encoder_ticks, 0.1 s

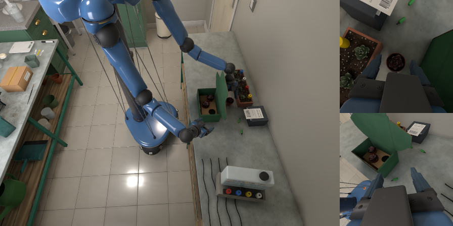R joints 15 23 67 55 -89 -89, 610 -172 160, 24 78 -57, 96 -29 0, 78. L joints 1 28 54 24 -62 -52, 672 150 65, 36 -34 -87, -68 -73 0, 80. Torso joints 801. Base. Camera 700 -716 1161, -28 44 -85, 88 48 -4
2223,2311,2809,2674,1038,1032,78,2062,2364,2663,2316,1348,1457,80,801,0,0,2048

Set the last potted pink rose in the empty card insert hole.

2223,2310,2810,2674,1037,1032,78,2059,2375,2628,2320,1371,1449,52,801,0,0,2048
